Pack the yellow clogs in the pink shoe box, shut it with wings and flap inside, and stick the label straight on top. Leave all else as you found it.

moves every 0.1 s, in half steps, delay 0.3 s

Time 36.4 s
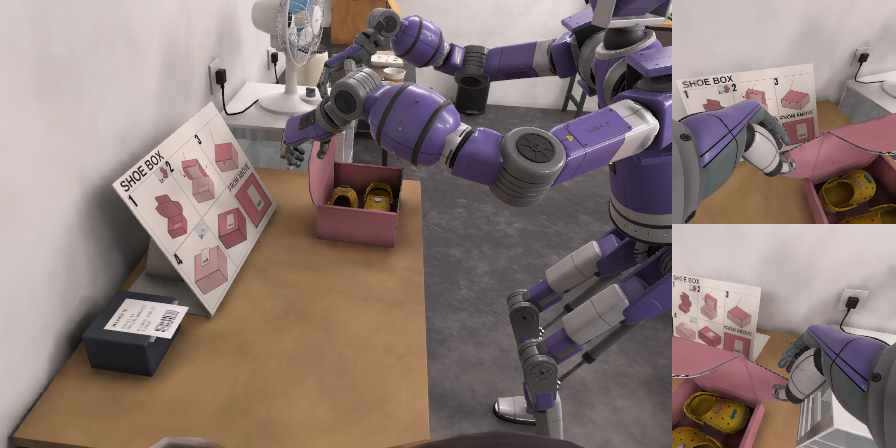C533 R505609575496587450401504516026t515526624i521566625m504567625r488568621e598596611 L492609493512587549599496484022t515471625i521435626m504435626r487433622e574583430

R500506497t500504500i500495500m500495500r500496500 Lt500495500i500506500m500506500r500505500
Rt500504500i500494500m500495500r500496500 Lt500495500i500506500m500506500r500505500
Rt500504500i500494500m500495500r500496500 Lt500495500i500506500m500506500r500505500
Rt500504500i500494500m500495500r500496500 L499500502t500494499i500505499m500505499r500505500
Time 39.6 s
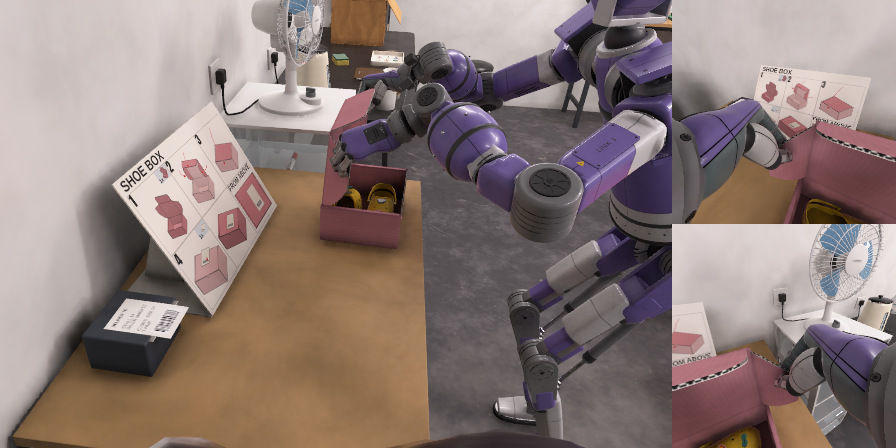C533 R519614566448580471439489579000t515538624i521550625m502549625r487548622e608613608 L508615497461581544583511554000t515460624i518448625m504448625r487450622e582594423

R507512468492530504500 L517506526509470502500
R505512468492524507500 L515508527509476505500e487514543
R506516469494516511500 L517510526511486509500t500470485i497518492m500506497r500503498
R511520473495506516500t502530485i498476488r500499500 L520514523513496513500i496517493m500505498r500501499
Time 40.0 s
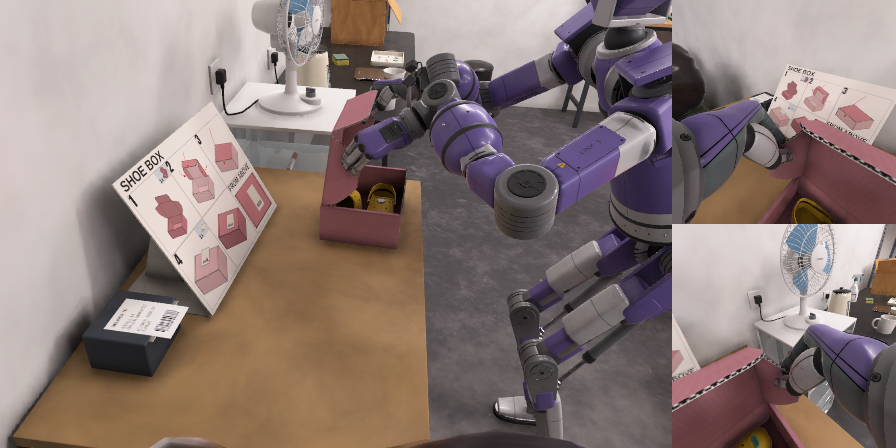C533 R522615562438577483462491592000t516538624i521551626m503549624r488546621e604617599 L512616501448577536566509575000t516459624i521446626m504449625r488452621e578599432

R518528476496498522500 L526522518512502520500
R522536482496492528500t500529485i498476489m501496498 L531530512512506527500t496471485i495517492m501503499
R528546484498490532500 L536538506512510530500t497473486i498524488m501505497
R532554485500490536500 L537546501513510533500e543536465
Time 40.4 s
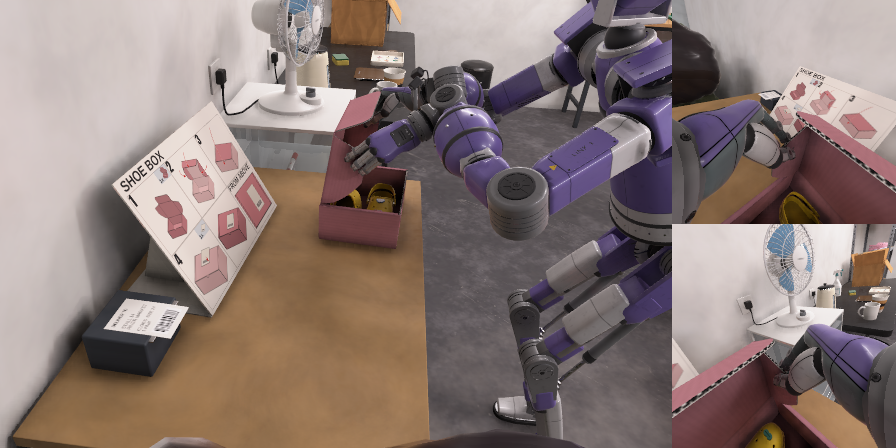C533 R524616557429569486473492596000t518538624i521553626m504548624r488543620e603620593 L515617504438569537557507582000t519458624i522444627m503450625r488455619e578603437

R532556485503492535500 L536550503510508533500t496474487i498523490m501507496e544540476
R531562483505494532500t498528486m500494497 L536554506506506535500i497522491e551554487
R528564484507496531500 L532556507504504534500e554562499
R524566486508500529500 L529558508504502531500e554562509
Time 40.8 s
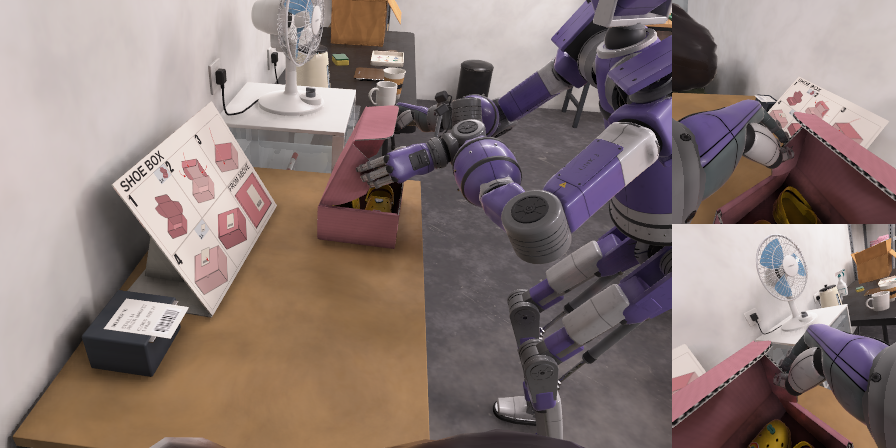C533 R531623556414549484473485595000t518539623i521554627m505550625r488543620e615628598 L522624503425550544557515581000t519458623i523442627m504448625r488455620e585610431

R515556487507500521500 L521550506502500524500t497474487i500527488m501509496e544546512
R504532488504498508500 L511526506t497475487i501528487e522520507
hold
Li499524490
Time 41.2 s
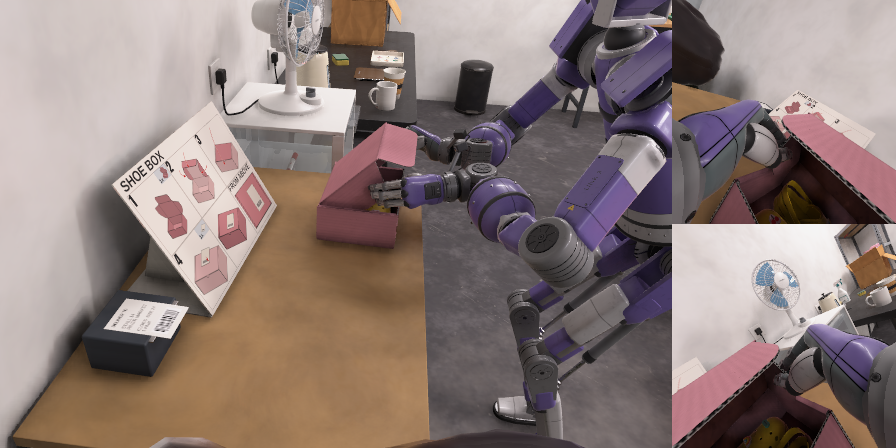C533 R537633554405528487480474595000t517539623i521554627m504549625r488544620e627633599 L528634503415529544551525582000t516457623i517442627m504446626r488454620e596622431

hold
Rt498515495i499487496m500497499 Lt497487494i499512496m500504498
R496508492t499500500i501500500m500500501 Lt499500500i498500500m500499500
Rt500499500i500501500m500501500r500501500 Lt499501500i498499500r500499500
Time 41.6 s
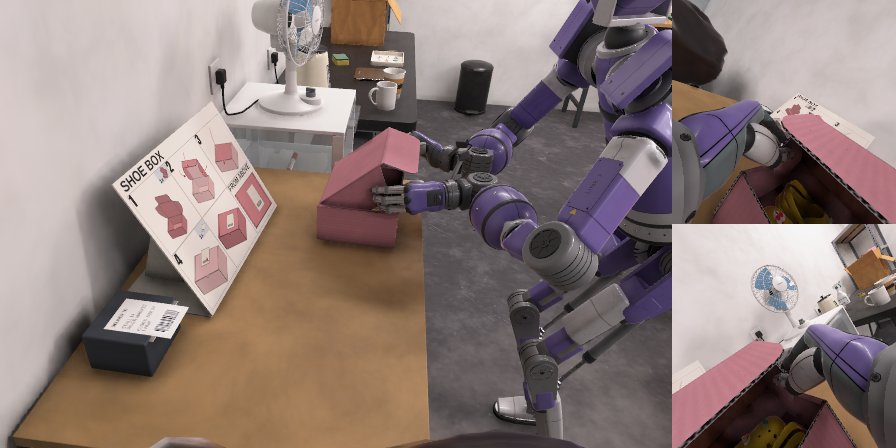C533 R537635554404524488481473595000t518539623i521554627m504549625r488544620e628634598 L529635503414526543549526583000t518458624i522442627m504447626r488455620e599625432

Rt499499499i499502500m500502499r500502500 Lt499501500i499499500m500498500r500498500
Rt499498499m500503499r500503500 Lt499502500i500500499m500498500r500497500
Rt499498500i500505501m500503500r500504500 Lt499503500i500500499m500497500r500496500
R498504499501498498500t498491501i500510498m500511501r500510501 Lt498510500i500495498m500491499r499486501
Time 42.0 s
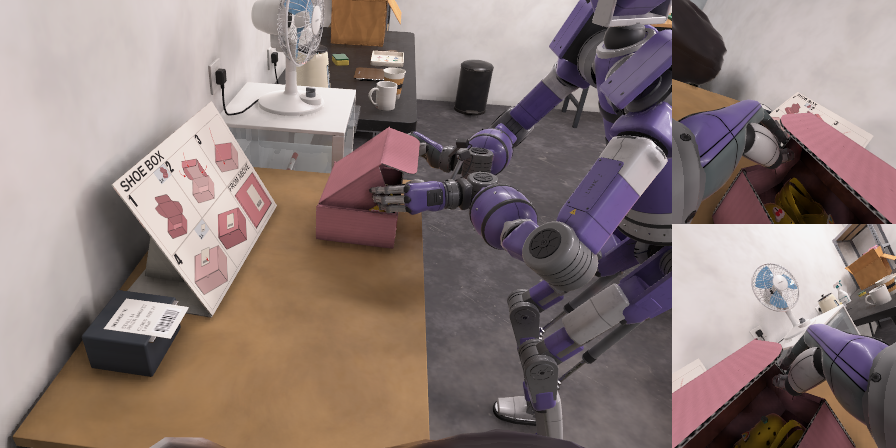C533 R537635553404525487480474594001t519537624i522556627m504550625r488544620e628634598 L529635503414526544550526582002t518459624i521439628m504446626r488454620e599625432

Rt498488500i500514497m500512500r499519501 Lt498515500i500490497m500489499r499481502
Rt498491500i499511494m500512500r499517501 Lt498519500i500486496m500483499r500479502
Rt498497500i500507498 Lt499519501i500482497m500481500r500480501
Rt499501501i500499501r500505501 Lt499519500i500484500m500481500r500480500
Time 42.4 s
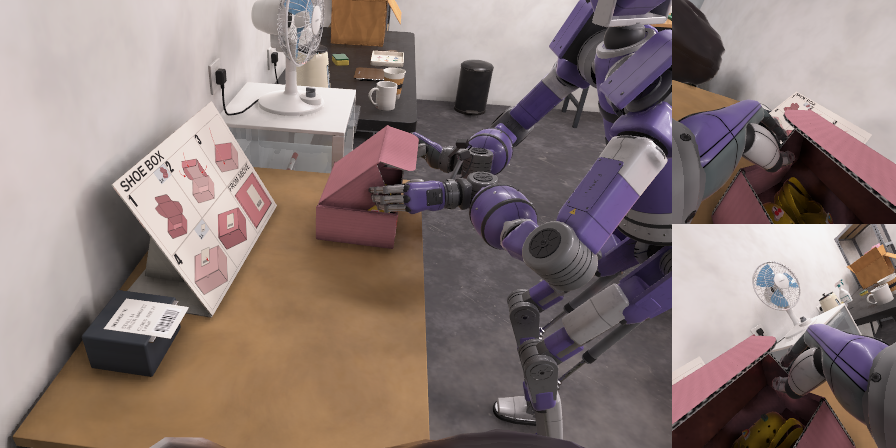C533 R537636553404526486479473594013t517532624i521563628m504557625r488551621e628634598 L529635504415526545551526582014t517465624i521434627m504440625r488445620e599625432

Ri500496502 Lt500519500i500486501m500482500r500485501
Rr500501500 Lt500516500i500491502m500485500r500484500
Rt500501500 Lt500510500i500494501r500488500
Lt500504500m500496500r500492499
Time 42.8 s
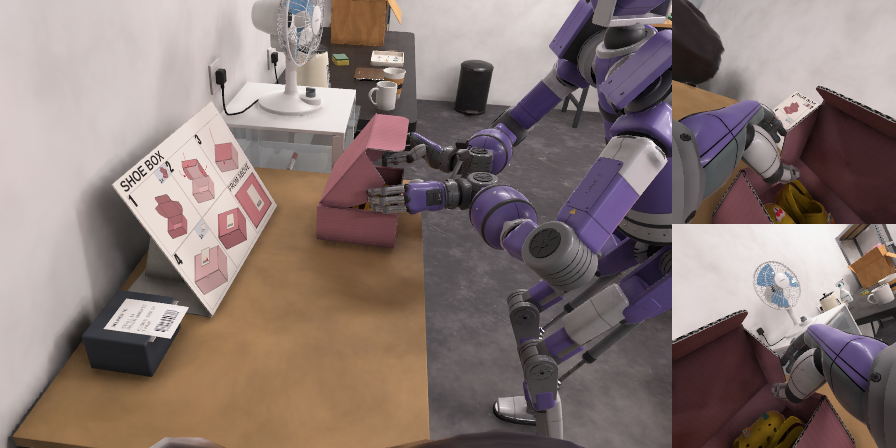C533 R537636553405526486479473594027t515526624i521570625m504566625r487566622e628634598 L529636504415527545551527582058t515488625i521414624m504418625r487419622e599625432

Li500499500
hold
hold
R504500501 L504500498
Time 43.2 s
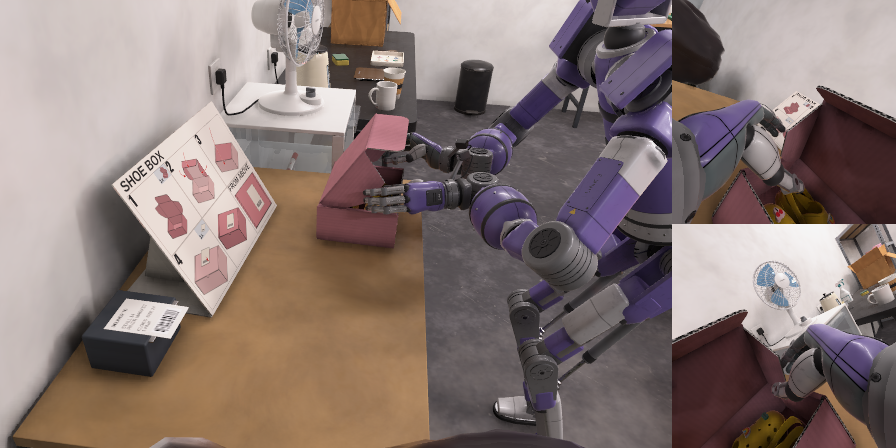C533 R537636553405526486479473594025t515527625i521567625m504567625r487566621e628634598 L529636504415527545551527582080t515501624i521406625m504406625r487405622e599625432

R512498501 L509498495
R521494506501500498500 L516494490
R530488513501498496500e513490528 L523488480498502499500
R533480529501494488500 L524480466495504493500
R531470545505490481500 L523470452490508484500
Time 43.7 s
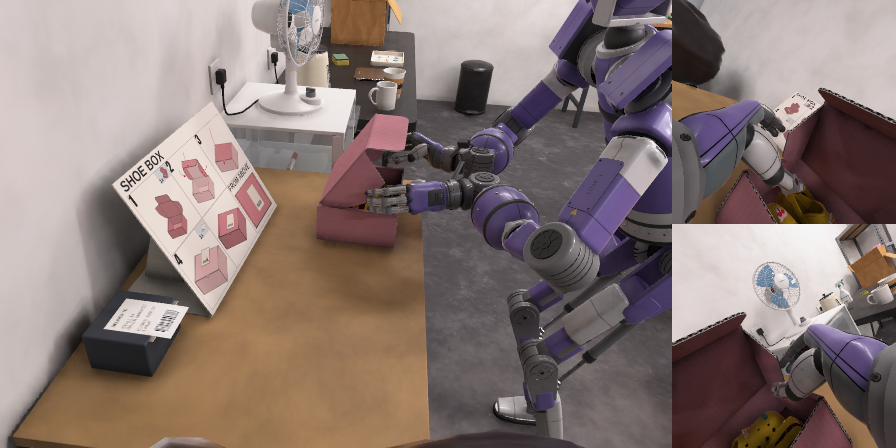C533 R539635553405526486479473594024t515527625i521567625m504567625r487566621e629634598 L530635503415527545551527582080t515501624i521406625m504406625r487405621e599625431

R517466556509486472500 L510454445484512478500e503432424
R495464562511480463500 L494438442479516471500e497408419
R470464561512474456500 L479426448473520466500e492394425
R453464554514470453500 L471418462468524463500
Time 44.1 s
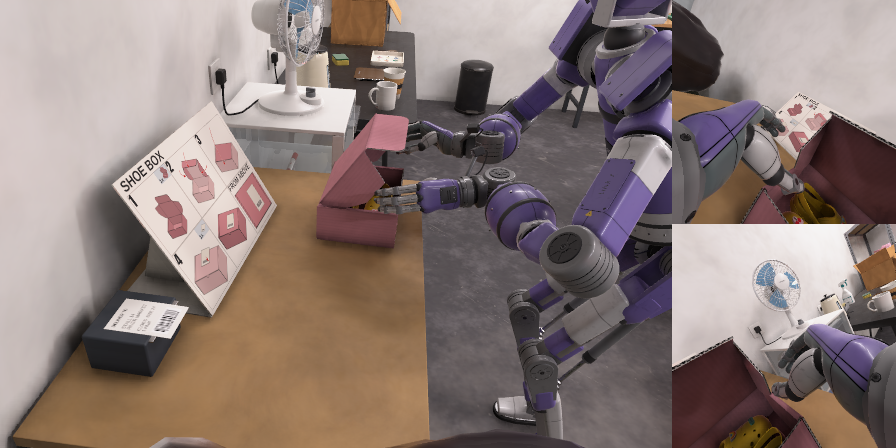C533 R545631560409537482471474592024t515527625i521567625m504567625r487566621e633630608 L535631495419536546557527578080t515501624i521406625m504406625r487405621e602620422

R442468548517468452500 L470416479464526464500
R435472541519466454500 L471422498461526469500
R431478530520462458500 L475432516457528474500
R432486513523460467500e449452501 L481448534452528480500e438454538
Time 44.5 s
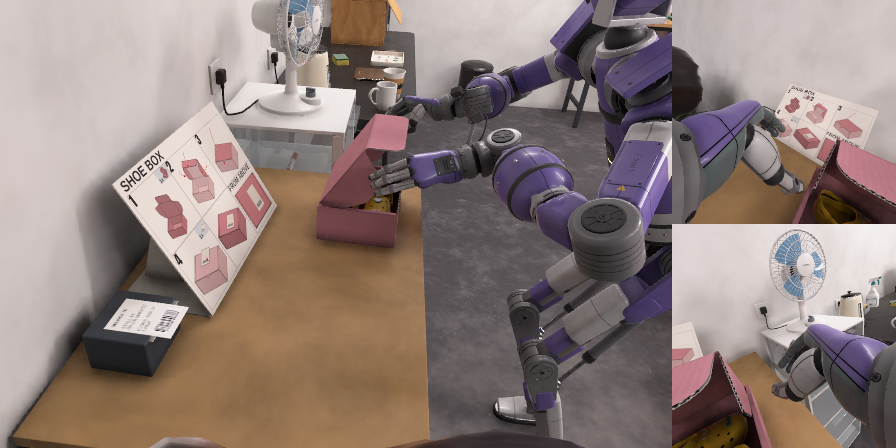C533 R539624572430565471446478581024t515527625i521567625m504567625r487567621e632612624 L531615485438563547574525563080t515501624i521406625m504406625r487405621e600599407

R432494500528456477500 L486458545450528486500e431460555
R433502491533454480500 L488462554448528492500e431462563
R435508485535452484500 L492468559451528495500
R434508481537450486500 L494472566454528494500
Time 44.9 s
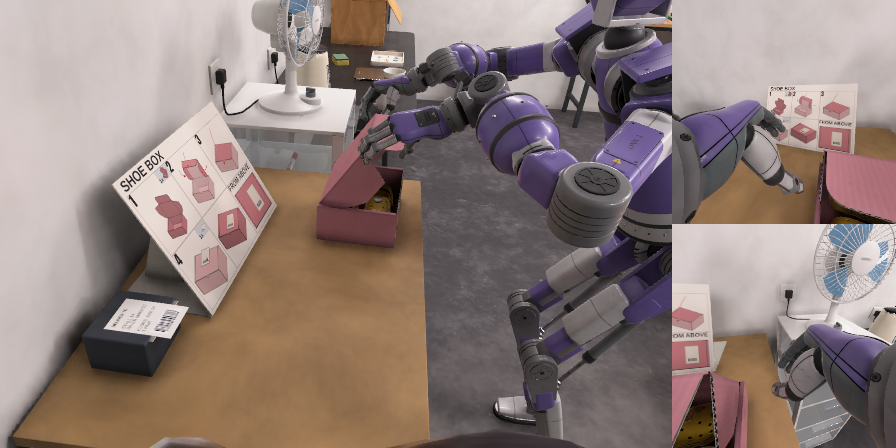C533 R526621577460586469421484559024t515527625i521567625m504567625r487567621e622599628 L527603489459585532588528537080t515501624i521406625m504406625r487405621e591587410

R435508480535450487500 L495482575462528493500
R438510472533450487500 L498492587474528495500
R442516460529450489500 L503500596485526496500e464486576
R449520445525448491500 L506506603494526495500e470490578
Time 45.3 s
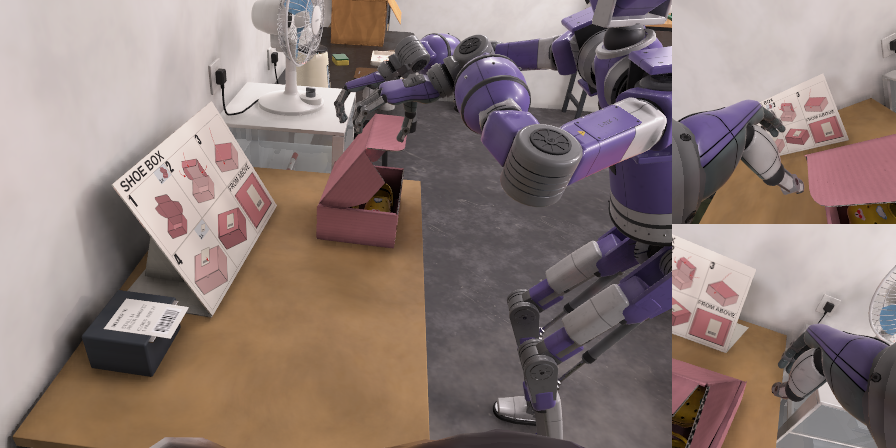C533 R513622574480596482404484523024t515527625i521567625m504567625r487567621e609594622 L526597501468594508595531508080t515501624i521406625m504406625r487405621e577579424

R458526427518444494500 L506506586498520496500e479496560
R463530410511440496500 L504504544
R468530399507440498500 L500500510502502501500
R472532389504440498500
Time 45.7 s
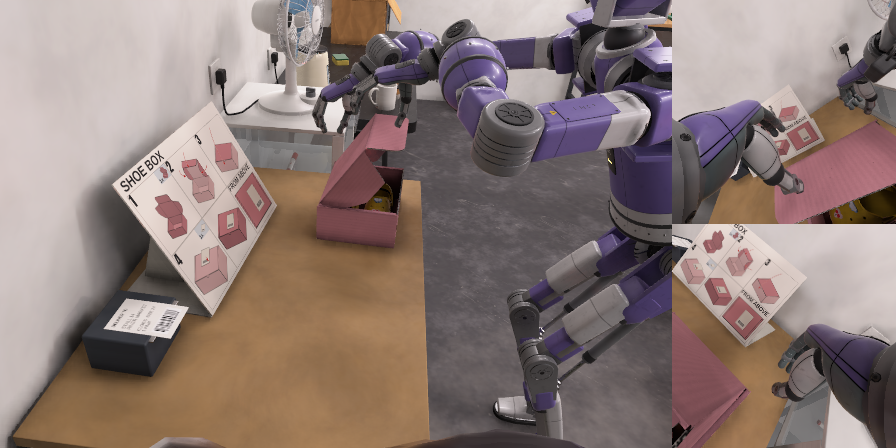C533 R502626566491600496402491483024t515527625i521567625m504567625r487567621e596589611 L526597522473596503595527486080t515501624i521406625m504406625r487405621e569576441

R481526411501452498500
R491512460500476500500
L502500501
R502500501
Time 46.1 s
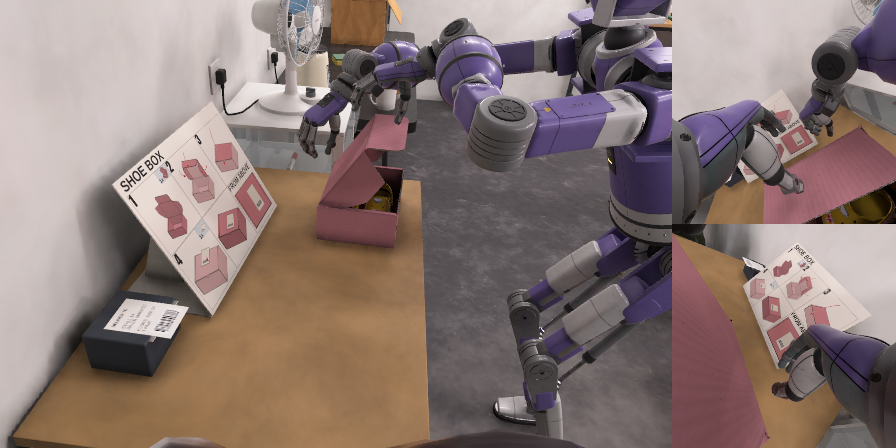C533 R495632544496600497418495443024t515527625i521567625m504567625r487567621e585590593 L527597525473596504595527484080t515501624i521406625m504406625r487405621e567576445

hold
R498504499t500506500i500496500m500495500r500495500 L504508498
R498506499 L510524497
R501510496i500496500r500495500 L518538496500502503500
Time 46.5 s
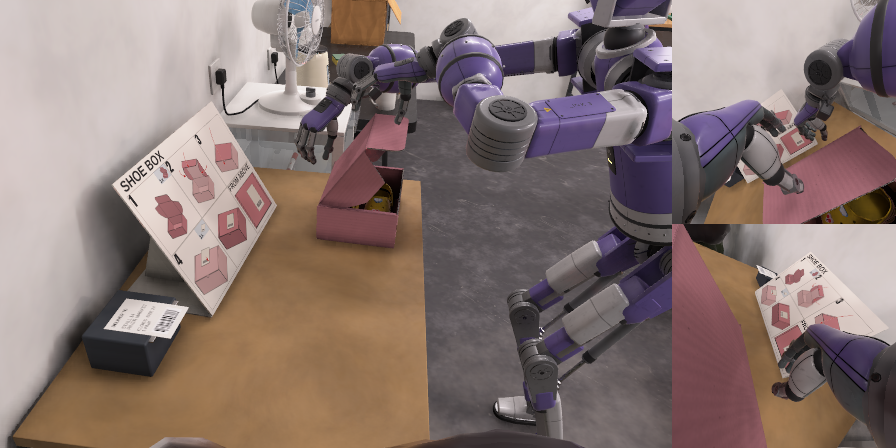C533 R495633541496600497422495438024t515527625i521567625m504567625r487567621e582590587 L527597525473596504595528484080t515501624i521406625m504406625r487405621e567576445

R505518491t500505500i500496500m500495500r500495500 L524544496
R505530487t500505500i500496500m500495500r500495500 L526546495502500504500
R505538484500502500500t500505500i500496500r500495500 L529548495501500506500
R507540485t500505500i500495500m500495500r500495500 L528550494501500506500e509526489
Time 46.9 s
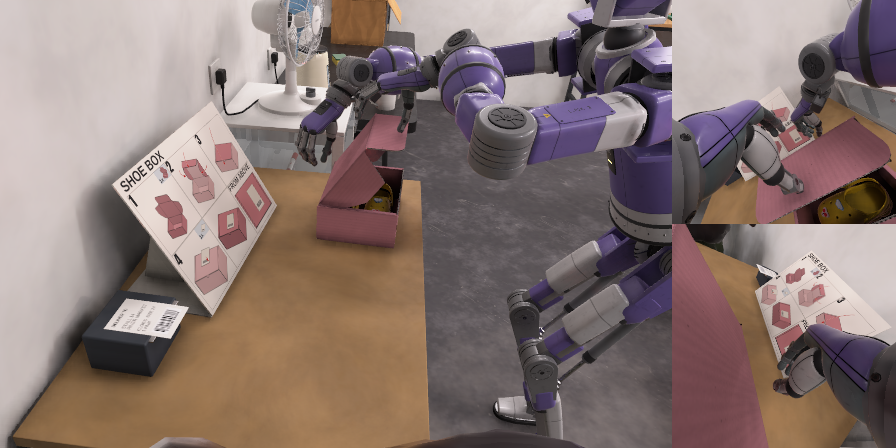C533 R495635541496600497422495438014t515533625i521563625m504562625r487561621e582590587 L529603524472596505594529483080t515501624i521406625m504406625r487405621e568578444

R508538486t500505500i500495500m500495500r500495500 L524550496501500506500e509526489
R510534490t500505500i500495500m500495500r500495500 L515550497e508526493
R508524493i500495500m500495500 L507550501e508526496
R506514499t500501499i500497500m500500499 L496544502500500497500e506520499
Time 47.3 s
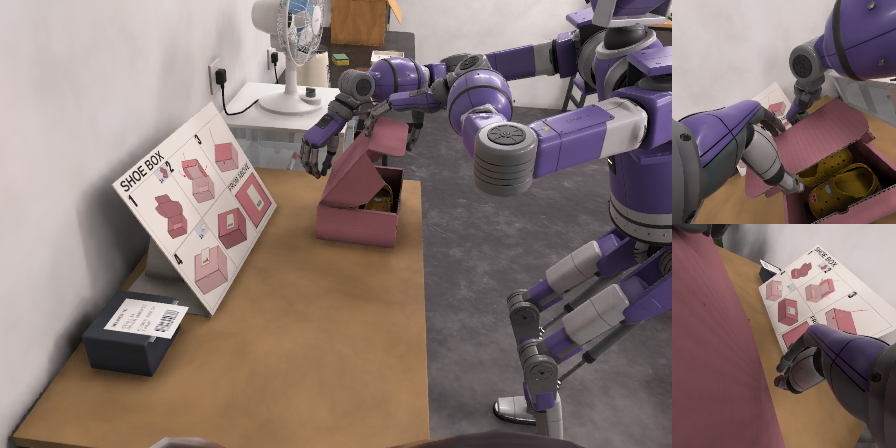C533 R496642538496600497421495438003t515539625i521557625m504556625r487555622e583594586 L535613523468595505593532484080t515501625i521405625m504405625r487405621e570585441

Rt501509497i500495498m500498499 L488544503499500492500
R503506500t503520492i499489495m500495497 L480546502498500486500t500495501i500503501
Rt505529486i499483492m501491496 L474546505496500479500t500491502i500507502m500504501
Rt505526487 L469546504496500476500t500484502i500512502m500507501
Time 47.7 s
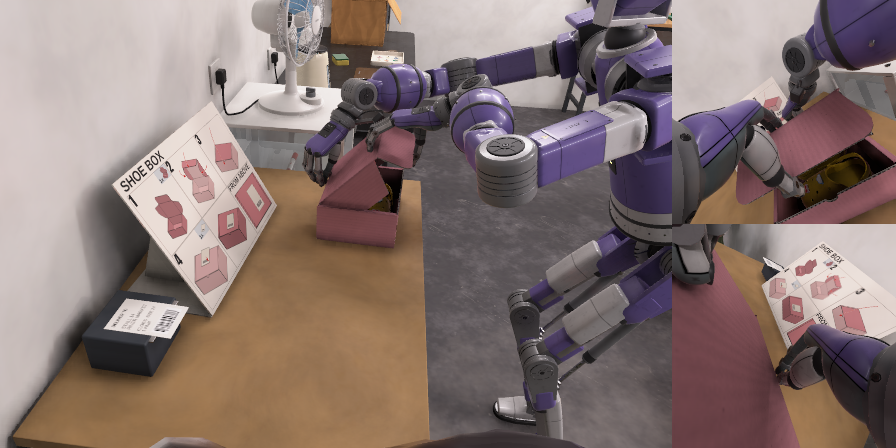C533 R498646536496600496421494439000t514543624i521554626m504552625r487551622e584596586 L536622523467594506593533484089t515506623i521402625m504402625r487404621e571589440

Rt503516492i499489495m501494497 L472544503496500476500t501474502i500518502m500511501
Rt501505497i497496498m499497499r500496500 L475538503498498480500t501464500i500522501m500513500r500506501
Rt500496501i497501500m499499500 L483530502t501480500i500513501m500507500
R499498502r500501500 L494528501t500489499i500509500m500505500
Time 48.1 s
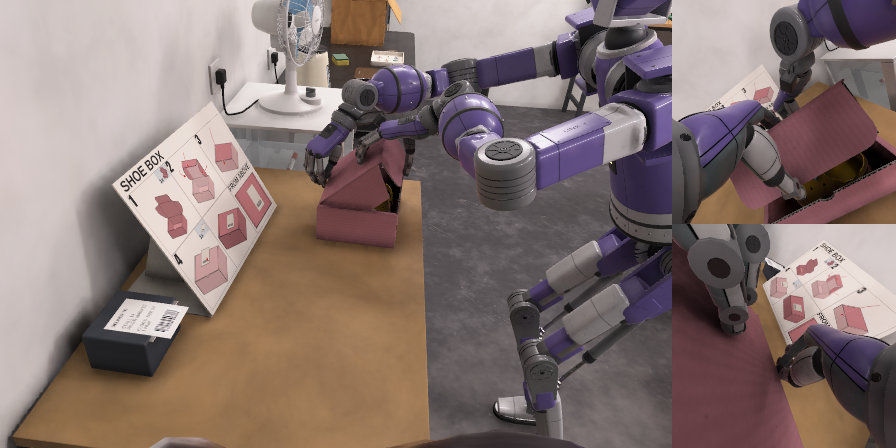C533 R498647536496600497421495438000t515551622i525551625m505552625r487551622e584597586 L532630524477597504596523483084t515503624i521404625m504403625r487404621e571592442

R498496503t501498500 L504528498498500499500t500502499i500502500m500501500
R496488505i500499500r500503500 L510526497t499504500i500499500m500499500r500501500e504506495
R497476510500498500500t501499500 L516524495e504504495
R501464521501496498500 L516518495498500493500i500499500
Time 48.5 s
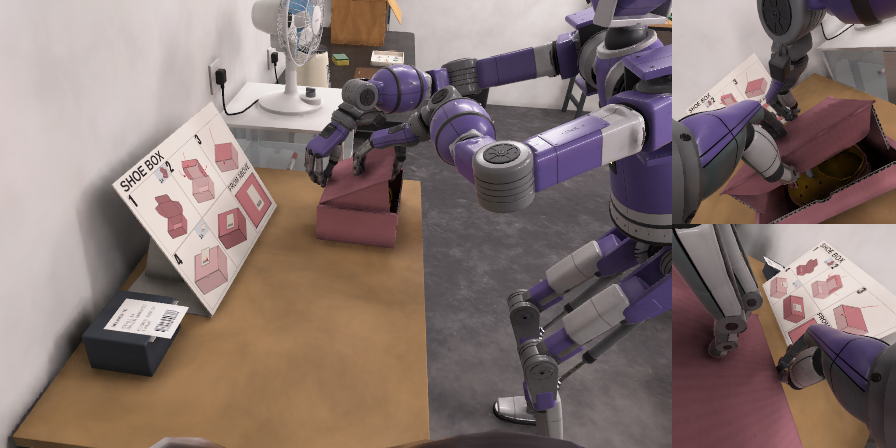C533 R498647536496600497421495438000t513547623i522553625m503552625r487549622e584597586 L530634524482598503597518483057t515486625i521417626m504413625r487408622e572594443

R510456536501494498500e504474536 L516520495498500486500t500498500m500499500
R522448550501490498500 L515518497496500479500t501498500i500501500m500501500
R534444564502486497500 L511518499495500474500t501498500
R542444576504484495500t500499500 L506518499494500472500t500499500
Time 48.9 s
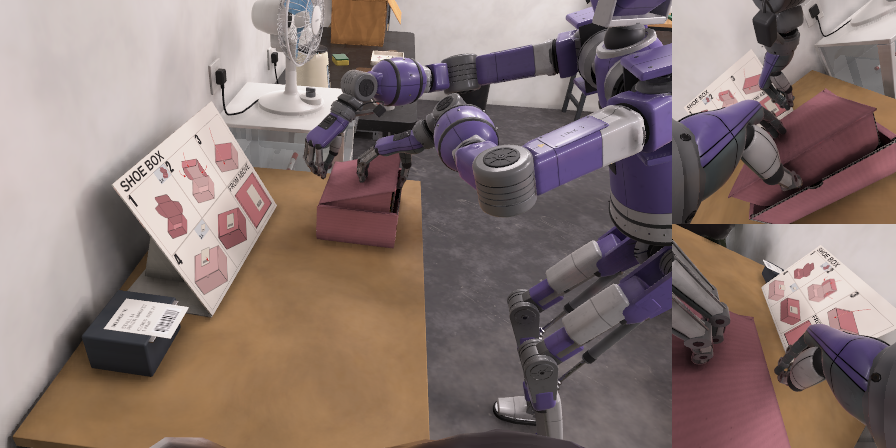C533 R498641540496600497423495437000t514546622i523553625m504552625r487551622e584595588 L533638524483599503597517483071t514495625i521411625m504408625r487408622e572595442

R548444581504482495500 L502516501495500474500t500505500i500496500m500499500r500497500
R541458565502484494500 L502512501496500479500i500496500m500501500r500499500
R521480532 L500506500499500489500t500506500i500493500m500498501r500497500
hold
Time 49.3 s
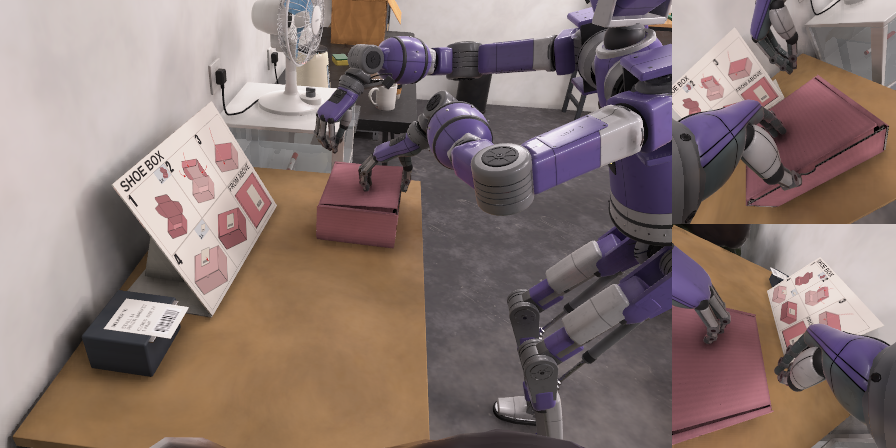C533 R506629554498600499429498429000t514546622i523553625m504552625r487551622e588590600 L535642523500600499598499483069t515494625i521411625m504407625r487408622e572595443

R500500500 Li500496500
Li500500499
R513498505t500498500i501501500m500502500r500501500 L498494499500500500500t500496500i500506500m500506500r500505500
R537494511500502500500t500490501i500507501m499507501r500507500 L497478495500500503500t500490500i500512500m500511500r500511500
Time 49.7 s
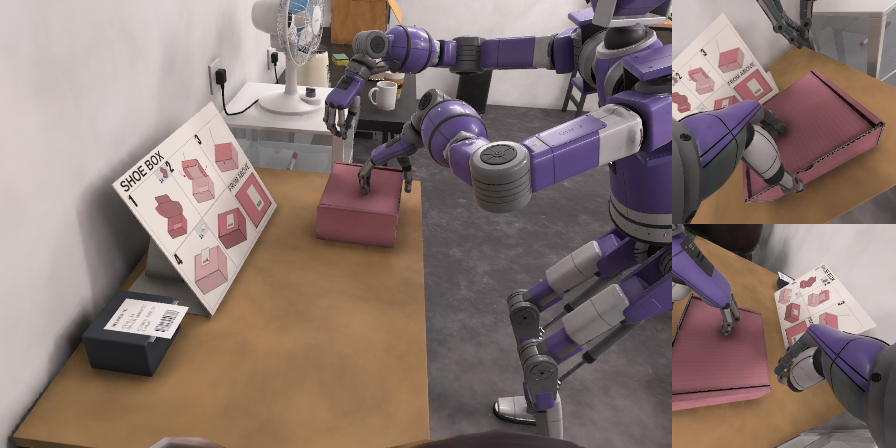C533 R510625560500600500433500426000t514546622i522553625m504552625r487551622e592587606 L536643523507600499598492483080t515500625i521405625m504406625r487405622e571595445

R556492519500506500500t500482501i500512501m499512501r500514501 L490460490501500511500i500514501m500512500r500512500e497478485
R564490522500506500500t500482501i499513500m500513500r501511500 L484452482504500518500t500491500i500511500m500505500r500510500e501476473
R562490521500504500500r500509500 L477452474505500526500t500498500i500505500m500505500r500505500e507482465
R561490520500504500500t501495501 L469454465506500535500t500498500i500502500r500503500e514488455
